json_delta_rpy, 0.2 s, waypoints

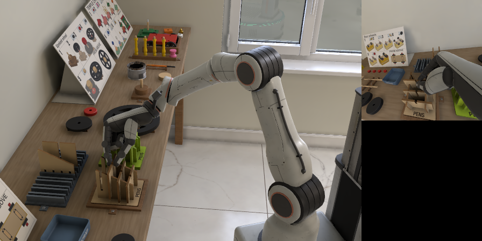R 499 -365 120, 35 63 -69, 88 -47 1, 0, tips 22 56 176, 23 77 178, 9 64 89, -14 61 79, -31 59 72. Base. Camera 635 891 1023, -23 -82 -52, -96 26 1

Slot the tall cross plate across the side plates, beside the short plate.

{"arm": {"position": {"x": 0.0, "y": -0.1, "z": -5.1}, "thumb": {"thumb_x": 4.1, "thumb_y": 31.2, "thumb_z": -13.7}, "index": {"index_x": 6.2, "index_y": -30.6, "index_z": -14.8}, "middle": {"middle_x": 0.0, "middle_y": -0.9, "middle_z": 0.1}, "ring": {"ring_x": -0.5, "ring_y": -0.3, "ring_z": -0.1}, "little": {"little_x": 0.7, "little_y": -0.5, "little_z": 0.5}}, "base": {"forward": 0.2, "left": -0.1, "turn_left": 0.0}}
